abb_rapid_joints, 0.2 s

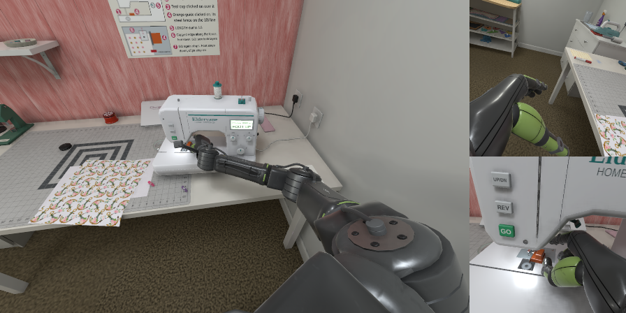R joints 47 35 -54 81 -5 -55 108, 691 -248 96, 63 22 -75, 65 -68 34, 3, tips 21 58 112, 22 111 122, 5 40 64, -10 38 59, -22 38 54. L joints 7 13 8 129 -14 -82 88, 493 363 164, 77 -14 -62, -19 -98 -1, 96, tips 15 12 123, 21 -106 124, 4 -106 125, -13 -107 122, -28 -104 102. Torso joints 371. Base. Head -35 42. Camera 91 -49 597, 61 -43 -67, -58 -82 0
T_ROB_R: MoveAbsJ [46.8,34.5,-54.2,81.5,-5.1,-54.6,108.2], vmax, fine, tool0;
T_ROB_R: g_MoveTo 2.8;
T_ROB_R: Set_thumb [20.7,57.8,112.4];
T_ROB_R: Set_index [21.8,111.3,122.0];
T_ROB_R: Set_middle [5.3,40.0,64.0];
T_ROB_R: Set_ring [-9.8,37.6,58.8];
T_ROB_R: Set_little [-22.1,37.7,54.5];
T_ROB_L: MoveAbsJ [6.7,12.7,8.4,128.8,-14.2,-81.8,88.2], vmax, fine, tool0;
T_ROB_L: g_MoveTo 96.0;
T_ROB_L: Set_thumb [15.0,12.0,123.1];
T_ROB_L: Set_index [21.1,-105.7,124.2];
T_ROB_L: Set_middle [4.0,-106.2,125.3];
T_ROB_L: Set_ring [-12.5,-106.9,121.5];
T_ROB_L: Set_little [-28.1,-104.4,102.2];
Set_torso [371.0];
Set_base [0.0,0.0,0.0];
Set_head [-35.3,41.6];

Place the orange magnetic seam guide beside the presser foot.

T_ROB_R: MoveAbsJ [46.8,34.1,-53.5,80.7,-4.4,-53.9,108.8], vmax, fine, tool0;
T_ROB_R: Set_thumb [20.8,57.7,112.5];
T_ROB_R: Set_index [21.8,111.4,122.2];
T_ROB_R: Set_middle [5.2,39.9,64.4];
T_ROB_R: Set_ring [-9.9,37.5,59.3];
T_ROB_R: Set_little [-21.9,37.7,54.7];
